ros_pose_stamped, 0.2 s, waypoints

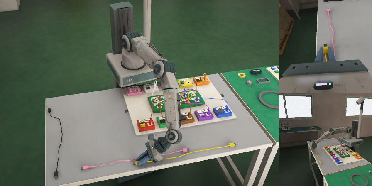R 695 -216 18, -12 -78 -62, -99 15 0, 15. Base. Camera 1617 -583 1241, -73 29 -62, 37 93 0
pose: {position: {x: 0.6948, y: -0.2158, z: 0.0181}, orientation: {x: 0.587, y: -0.681, z: 0.284, w: 0.334}}
gripper: {position: 0.0155}
base: {forward: 0.0000, left: 0.0000, turn_left: 0.000}

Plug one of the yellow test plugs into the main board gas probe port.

pose: {position: {x: 0.6939, y: -0.2133, z: 0.0478}, orientation: {x: 0.580, y: -0.689, z: 0.279, w: 0.333}}
gripper: {position: 0.0005}
base: {forward: -0.0002, left: 0.0000, turn_left: 0.000}
